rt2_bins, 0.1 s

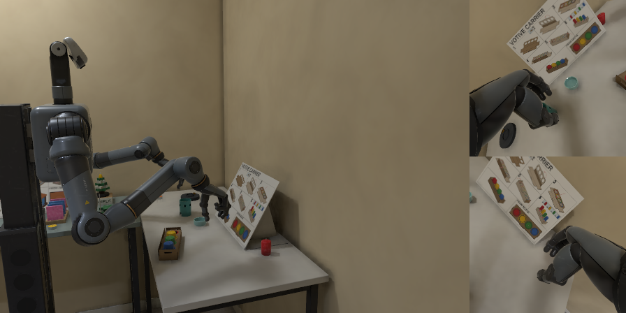R 523 -212 177, 0 0 -100, 98 21 0, 41, tips 16 18 124, 26 75 125, 6 75 124, -13 40 66. L 465 254 177, 0 0 -100, -98 21 0, 41, tips 17 -18 124, 26 -75 124, 6 -75 125, -13 -40 66. Base. Camera 153 -1392 622, 35 92 -18, 93 -36 -1

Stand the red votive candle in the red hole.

0 145 127 122 128 128 123 118 128 124 128 129 133 128 128 133 128 128 128 128 128 128 128 128 128 128 147 128 128 128 128 128 128 128 128 128 128 128 128 128 128 128
